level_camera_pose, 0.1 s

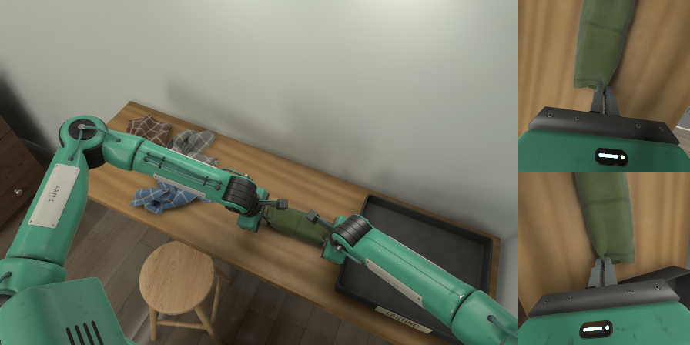R 196 902 426, -7 93 35, 40 -29 87, 5. L 16 901 500, 29 94 19, -30 28 -91, 4. Base. Camera 927, 0 80 60, 100 0 0
R549725357493593535540471587005 L504725375529594519470528409004 B500500500

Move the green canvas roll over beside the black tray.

R549725357493593535540471587020 L504725375529593520470529409000
